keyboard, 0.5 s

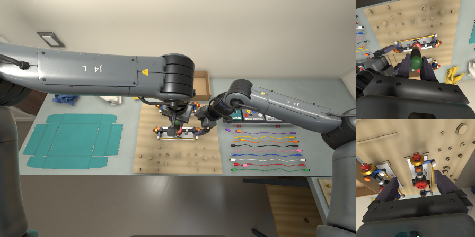R 102 628 247, -34 94 0, -1 0 -100, 94. L -3 488 204, 1 100 1, -94 0 35, 28. Base. Head 0 66. Camera 763, 0 91 41, 100 0 0

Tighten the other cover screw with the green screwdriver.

L> f2 e62 x28
